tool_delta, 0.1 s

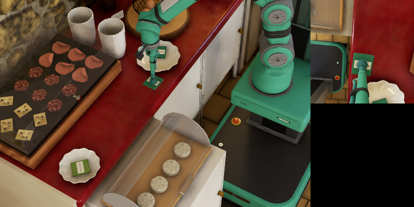R -87 1545 1391, -1 100 0, -95 -1 30, 0. Camera 1605, -4 77 64, 100 5 0

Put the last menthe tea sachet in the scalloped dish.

R457509489501499484500
